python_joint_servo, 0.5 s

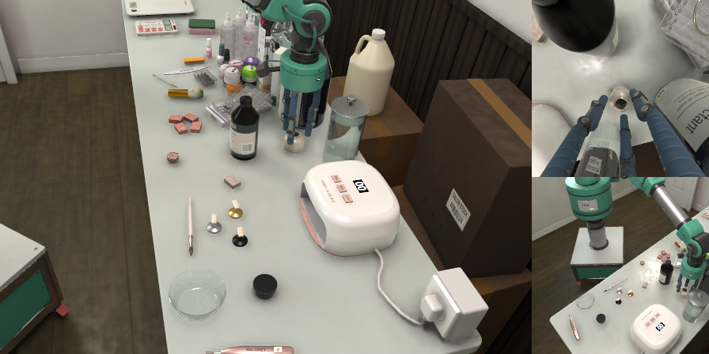R joints -34 71 10 33 0 66 -32, 879 575 52, 0 0 -100, -91 41 0, 51. Torso joints 98. Camera 1222 -340 746, -31 69 -66, 89 46 6
arm.servo_j([-0.596, 1.243, 0.168, 0.573, -0.001, 1.153, -0.556])
arm.gripper.move(0.051)
torso.move(0.098)

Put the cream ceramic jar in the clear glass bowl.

arm.servo_j([-0.596, 1.245, 0.167, 0.572, -0.001, 1.153, -0.555])
arm.gripper.move(0.010)
